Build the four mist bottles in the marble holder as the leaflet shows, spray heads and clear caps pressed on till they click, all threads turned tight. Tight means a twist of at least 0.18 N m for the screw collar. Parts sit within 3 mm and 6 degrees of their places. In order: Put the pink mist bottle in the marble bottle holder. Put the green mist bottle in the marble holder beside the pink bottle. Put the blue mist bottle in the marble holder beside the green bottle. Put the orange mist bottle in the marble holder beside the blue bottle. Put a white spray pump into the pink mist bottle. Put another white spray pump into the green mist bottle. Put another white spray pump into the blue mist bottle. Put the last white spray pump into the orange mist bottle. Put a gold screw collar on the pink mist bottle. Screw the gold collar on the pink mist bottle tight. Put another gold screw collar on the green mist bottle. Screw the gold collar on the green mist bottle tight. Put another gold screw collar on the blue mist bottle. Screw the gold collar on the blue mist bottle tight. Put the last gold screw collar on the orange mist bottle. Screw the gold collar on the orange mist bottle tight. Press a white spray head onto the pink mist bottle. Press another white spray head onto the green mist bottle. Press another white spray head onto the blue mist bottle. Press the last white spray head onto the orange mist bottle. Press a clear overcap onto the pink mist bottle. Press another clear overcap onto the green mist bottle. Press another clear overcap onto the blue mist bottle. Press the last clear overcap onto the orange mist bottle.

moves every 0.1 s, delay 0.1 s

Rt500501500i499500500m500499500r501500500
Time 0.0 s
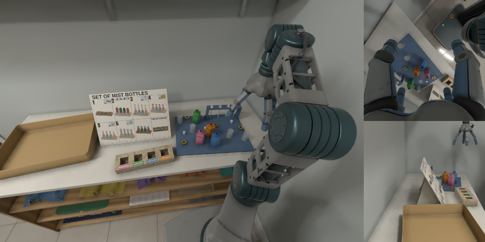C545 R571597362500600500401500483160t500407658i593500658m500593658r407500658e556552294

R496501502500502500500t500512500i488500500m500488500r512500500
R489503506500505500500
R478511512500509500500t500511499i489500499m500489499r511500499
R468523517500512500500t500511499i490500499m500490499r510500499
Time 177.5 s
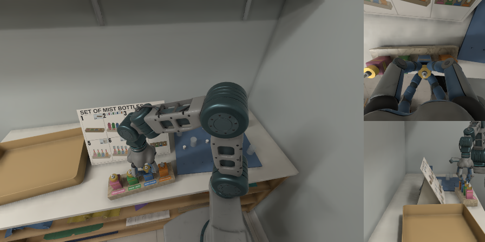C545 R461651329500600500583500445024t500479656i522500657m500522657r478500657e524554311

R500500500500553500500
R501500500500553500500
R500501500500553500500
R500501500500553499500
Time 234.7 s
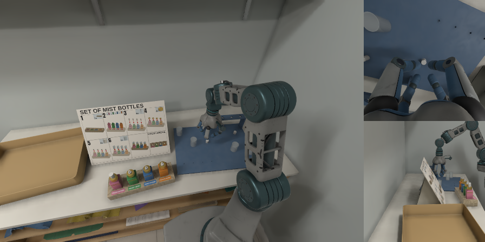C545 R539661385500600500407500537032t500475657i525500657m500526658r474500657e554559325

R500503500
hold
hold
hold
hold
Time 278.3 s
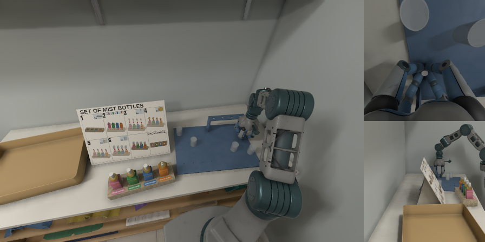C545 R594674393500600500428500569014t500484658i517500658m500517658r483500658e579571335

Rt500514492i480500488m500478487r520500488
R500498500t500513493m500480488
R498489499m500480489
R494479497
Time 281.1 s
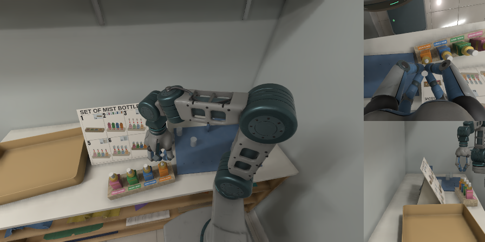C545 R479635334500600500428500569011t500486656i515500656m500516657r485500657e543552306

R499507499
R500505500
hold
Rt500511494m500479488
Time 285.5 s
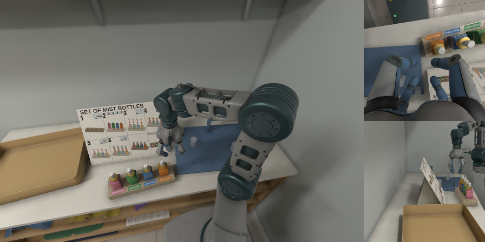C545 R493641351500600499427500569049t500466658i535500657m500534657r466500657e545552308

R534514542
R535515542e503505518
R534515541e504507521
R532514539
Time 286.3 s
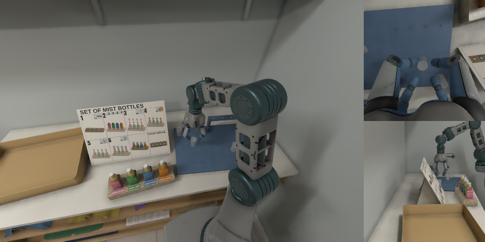C545 R518654380500600499427500569049t500466658i535500657m500534657r465500657e546557323

R500508501
R500505500
hold
hold
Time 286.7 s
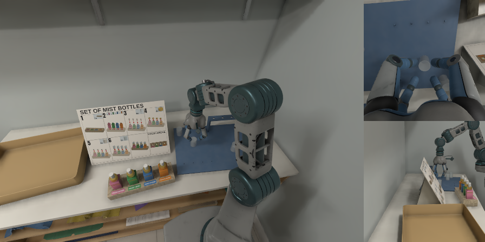C545 R518657381500600499428500569049t500466658i535500657m500534657r466500657e545558324

hold
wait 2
R500507500
R499514500
R499518500
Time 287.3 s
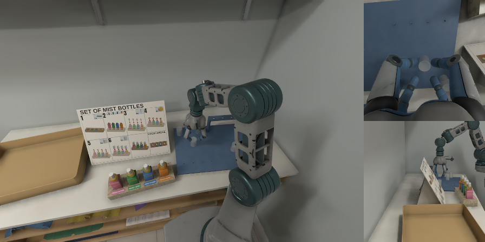C545 R518659381500600500428500569049t500466658i535500657m500534657r466500657e545558325

R499517500
R500514500
R500510500
R500505500
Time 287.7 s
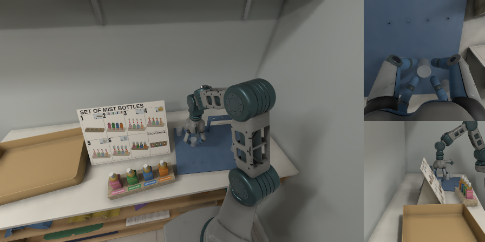C545 R518666381500600500428500569049t500466658i535500657m500534657r466500657e543560328

R500502500
hold
R500500500
Rt500506500i495500501m500495501r505500501
Rt500513500i489500501m500489501r511500501
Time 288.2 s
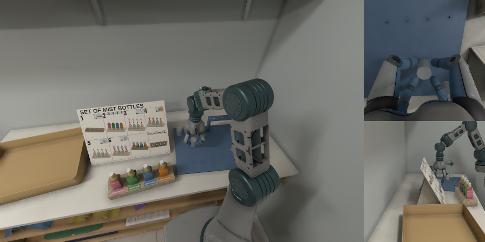C545 R518667381500600500428500569049t500466658i535500657m500534657r466500657e543560328

Rt500513500i489500500m500488500r511500500
Rt500502499i497500499m500497499r503500499
Rt500504497i493500497m500491496r507500497
Rt500510495i486500493m500483492r515500493
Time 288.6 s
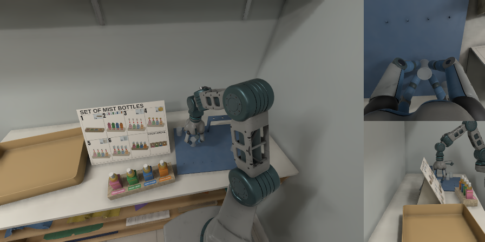C545 R518667381500600500428500569033t500475658i526500657m500527658r473500658e543560328

R500498500t500514493i480500490m500478489r521500490
R498488499i481500491
R493477495t500513494m500478489
R480473486t500512495i483500492
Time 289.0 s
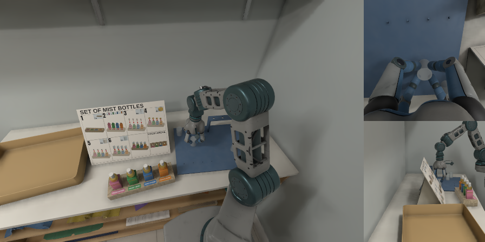C545 R517663381500600500428500569029t500477656i524500656m500526657r475500657e544558325

R466475476
R458479471
R455481469
R453482467
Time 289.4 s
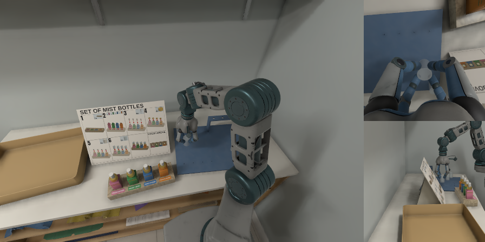C545 R503653371500600500428500569030t500477656i524500656m500526657r475500657e540555318

R450481466
R448480464
R447480463
R446479463
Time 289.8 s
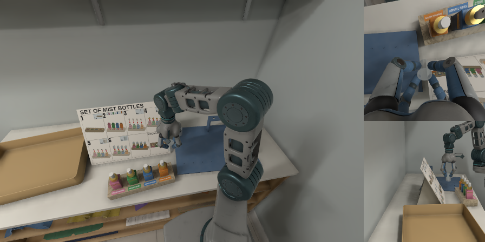C545 R484646358500600500428500569030t500477656i524500656m500526657r475500657e535554315

R446479463
R446479463
R447480463
R450481465
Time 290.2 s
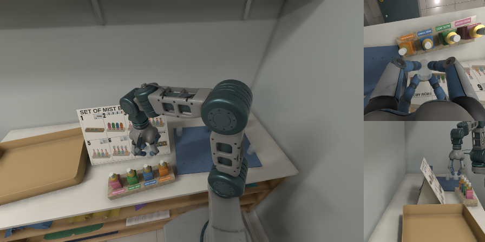C545 R458636341500600500428500569030t500477656i524500656m500526657r475500657e520554312

R454483468e468506498
R456483470
R459485471
R464491475
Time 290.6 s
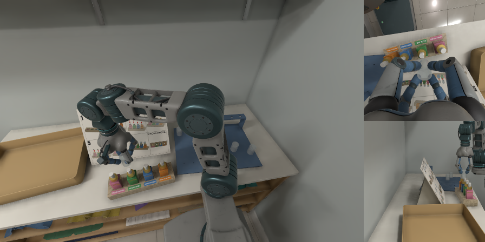C545 R440629329500600500428500569030t500477656i524500656m500526657r475500657e509556311

R473498481
R485504490
R493508496
R498508499
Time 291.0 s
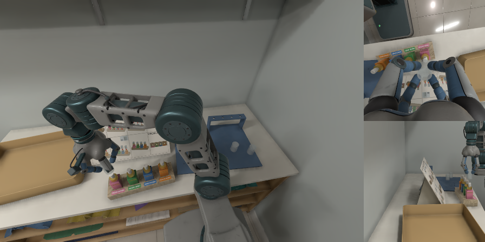C545 R428628320500600500428500569030t500477656i524500656m500526657r475500657e499558310

R500505500
R500502500
Rm499477489r520500490
hold
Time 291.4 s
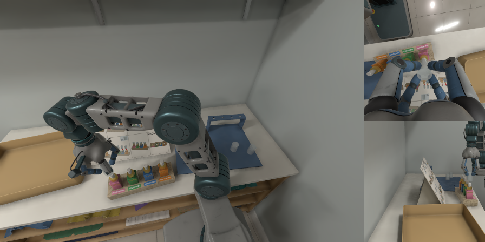C545 R427630320500600499428500569029t500477656i524500656m500525657r475500657e498558310

Rm499477489
Rm499477489
Rm499477489
Rm499477489
Ri484501493m499477489
Rm499477488
Rm499477488
R500502500m499477488
R501509500501500500500m499478488
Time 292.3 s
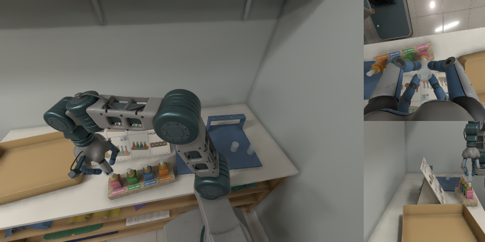C545 R427630320500600499428500569029t500477656i524500656m500525657r475500657e499558310

R502517500m499478488
R502520499m499478489
R501520500m498478489
R500516500m498478489
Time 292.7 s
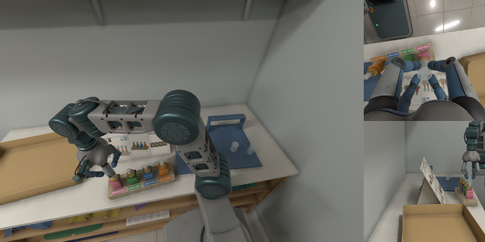C545 R428637320500600500428500569029t500477656i524500656m500525657r475500657e498558309

R500512500500500501500m498478489
R501511500t500512495m498478489
R501511500m498478489
R500511500m498478489
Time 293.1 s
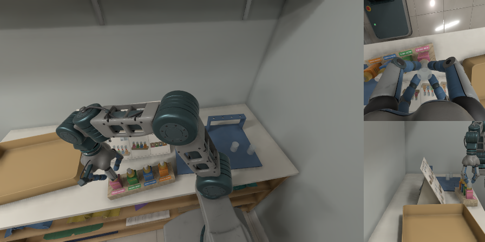C545 R428642320499600500428499569029t500477656i524500656m500525657r475500657e498559310

R500510500m498478489
R500508500m498478489
R500509500m498478489
R500509501m498478489
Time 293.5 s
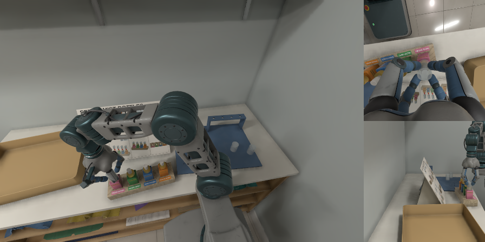C545 R428645320499600501428499569029t500477656i524500656m500525657r475500657e496559310

Rt500513494i481500491m500479490
R500504500
R500501500
R500501501
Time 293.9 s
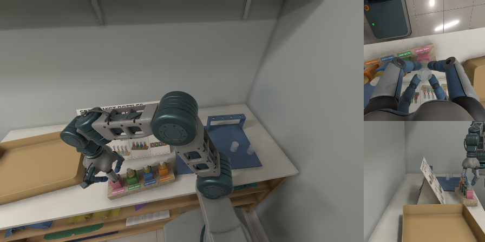C545 R428645320499600501428499569029t500477656i524500656m500525657r475500656e497559310

hold
R500501500
hold
R500500500
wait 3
Rt500511496i484500493m500482492r517500493
Rt500504498i493500497m500492497r507500497
Rt500499500i501500500m500501500r499500500
Rt500497500i503500500m500503500r497500500
Rt500496500i505500500m500504500r496500500
Rt500491500i508500500m500508500r492500500
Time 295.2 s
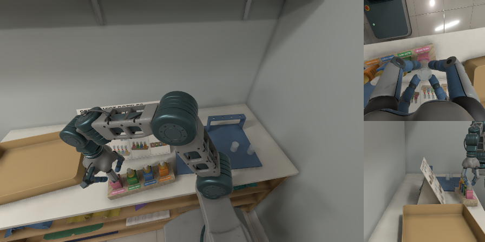C545 R428645320499600500428499569036t500473657i527500657m500529657r472500657e497559310

Rm500506500r494500500
Rt500495501i505500501
R500499500
R500491500
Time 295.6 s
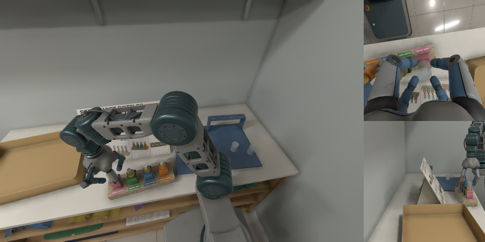C545 R428645320499600500428499569049t500466657i534500657m500534657r466500657e497559310

R501481501
R514477507
R530480514
R542488520
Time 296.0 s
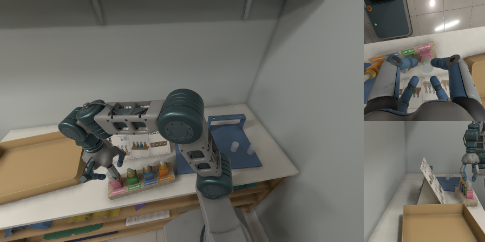C545 R432637322499600501428499569049t500466658i534500658m500534657r466500657e501558310

R547496522
R550501524500500499500
R553501525
R555501526
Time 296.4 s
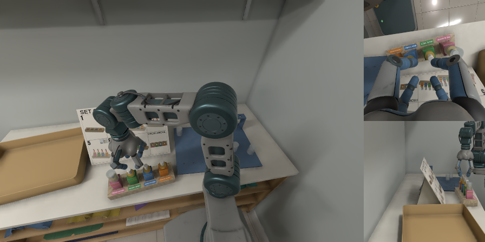C545 R455636333499600501428499569049t500466658i534500658m500534657r466500657e522553311

R557502527
R559503527
R560504526
R560504524
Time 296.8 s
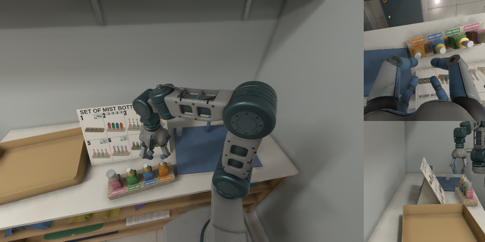C545 R480637344499600501427499569049t500466658i534500658m500534657r466500657e540552307

R560505524
R560506523
R561507522
R561507521
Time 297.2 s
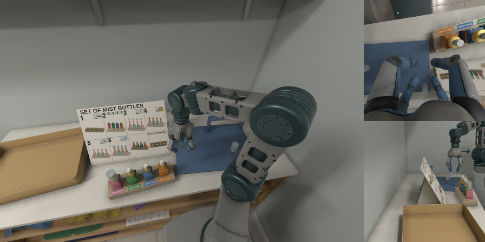C545 R506640353499600501427499569049t500466658i534500658m500534657r466500657e553552302

R561508520500500499500
R561509519
R561510518
R560511517e514501502
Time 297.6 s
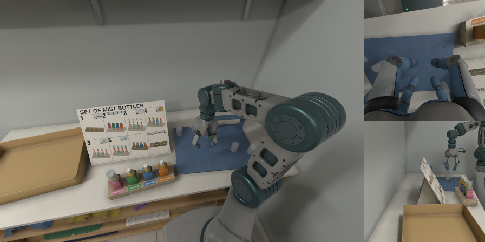C545 R533643361499600500427499569049t500466658i534500658m500534657r466500657e559552299

R558511516
R556510514
R552510514
R550510514
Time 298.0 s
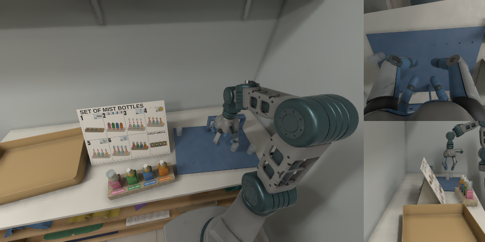C545 R557648367499600500427499569049t500466658i534500658m500534657r466500657e565553302

R548509513
R538511510
R526514507
R514514504500500499500
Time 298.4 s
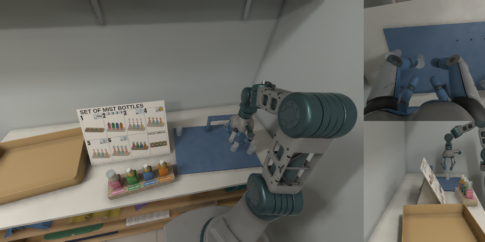C545 R573653371499600500427499569049t500466658i534500658m500534657r466500657e569554307

R505511502
R501507501
R500505500
hold
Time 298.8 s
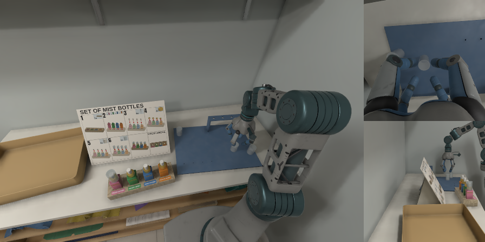C545 R575657372500600500427500569049t500466658i534500658m500534657r466500657e570555310

hold
hold
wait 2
R500507499
R500514499
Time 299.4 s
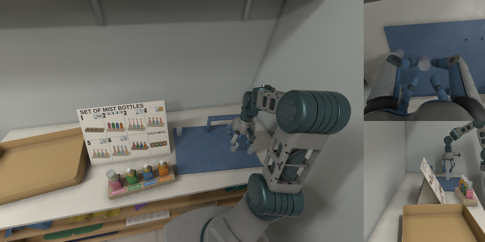C545 R575657372500600500427500569049t500466658i534500658m500534657r466500657e570555310

R500518500
R500517500
R500514500
R500511500
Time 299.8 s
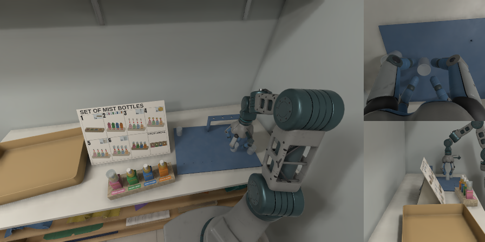C545 R575664371500600500427500569049t500466658i534500658m500534657r466500657e570557314

R500506500
hold
hold
Rt500506500i494500500m500495500r505500500
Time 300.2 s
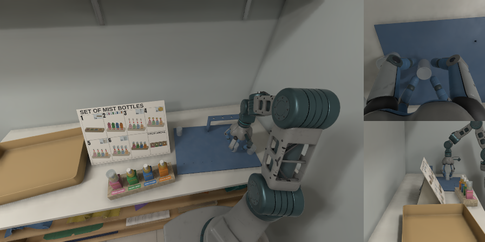C545 R575667371500600500427500569049t500466658i534500658m500534657r466500657e570557315

Rt500512500i488500500m500488500r511500500
Rt500512500i488500500r511500500
Rt500506500i495500500m500490500r510500500
Rt500502499i498500499m500498499r501500500
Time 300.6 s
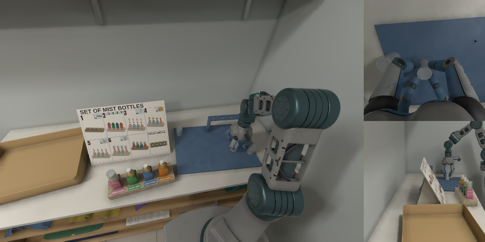C545 R575666371500600500427500569032t500475659i525500658m500526658r474500658e570557315

Rt500507496i490500495m500490495r508500496
Rt500512494i482500492m500483492r516500492
Rt500513494i481500491m500481491r518500491
R499498499r518500491
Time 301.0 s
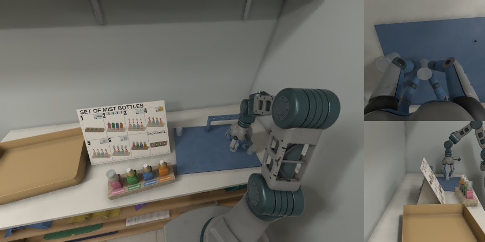C545 R575666371500600500427500569030t500477657i524500657m500526658r475500657e570557315

R494491497m500480490
R486483494i481500491r518500491
R472479488t500513494
R459478482500499500500i480500490m500480490r519500490
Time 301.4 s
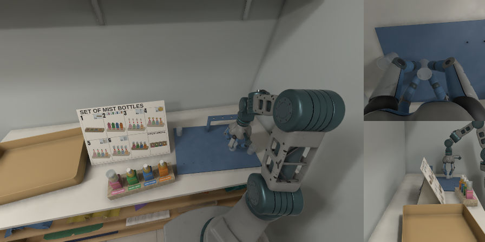C545 R568661369500600500427500569029t500477657i524500657m500525657r475500657e567555309

R453478480t500514494m500479490r520500490
R452478479499499500500
R449477478e496497478
R446476477499499501500
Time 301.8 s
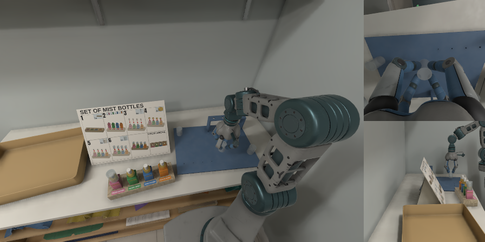C545 R548651360501600500427500568029t500477657i524500657m500525657r476500657e563552298

R444475476500498501500
R441476476
R439478476499498500500
R439479476
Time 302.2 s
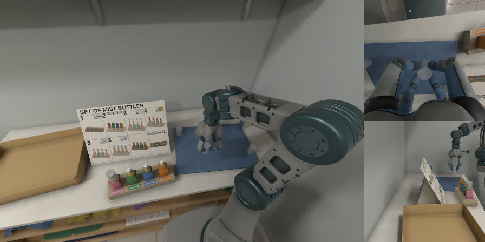C545 R523641350501600501425500566029t500477657i524500657m500525657r476500657e562552294

R438480477
R437482477499499501500
R436484478499498501500
R435485478
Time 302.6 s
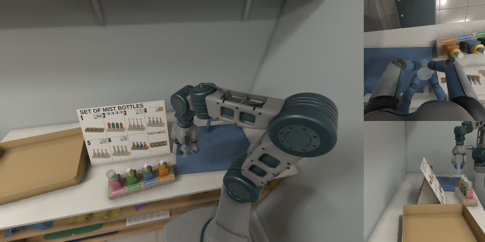C545 R497633341500600501424500565029t500477657i524500657m500525657r476500657e554552300

R436487479
R437489480500499500500
R441491481500498501500
R445492483
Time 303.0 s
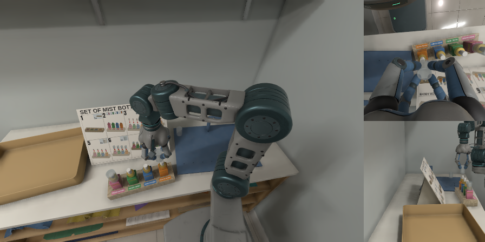C545 R470628332501600500423500564029t500477657i524500657m500525657r476500657e537552307

R448492484500499501500
R449494484
R457499487500499501500
R469504491
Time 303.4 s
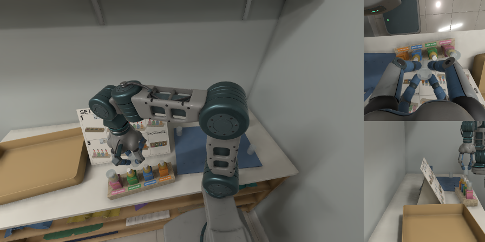C545 R449626326501600500422500563029t500477657i524500657m500525657r476500657e519553309

R484508495
R493509497
R498507499
R500505500
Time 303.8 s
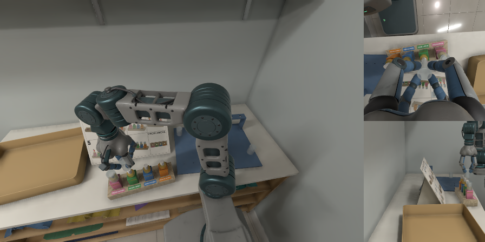C545 R444629325500600500422500563029t500477657i524500657m500525657r476500657e514554309

hold
hold
hold
hold
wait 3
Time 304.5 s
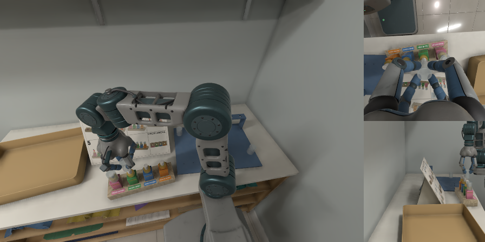C545 R444630325500600500422500563029t500477657i524500657m500525657r476500657e514554309

R501509501499500500500
R502518502498500500500
R502522502t500513494m500478489
R501520500
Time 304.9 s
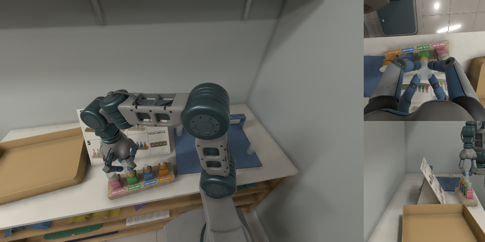C545 R445636325500600498422501563029t500477657i524500657m500525657r476500657e513554310

R500515499
R500512500
R500511501
R501511500
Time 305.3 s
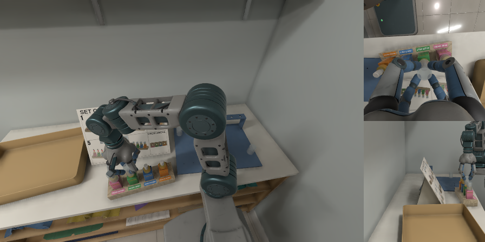C545 R445641325500600498422501563029t500477657i524500657m500525657r476500657e512555311

R500511500
R500510500e499505503
R500508500e500504502
R501510500
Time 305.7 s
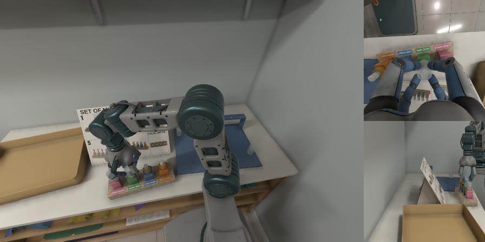C545 R444645325499600499422500563029t500477657i524500657m500525657r476500657e511556312

hold
Rt500514494i479500490m500480490
R500505501
R500502501
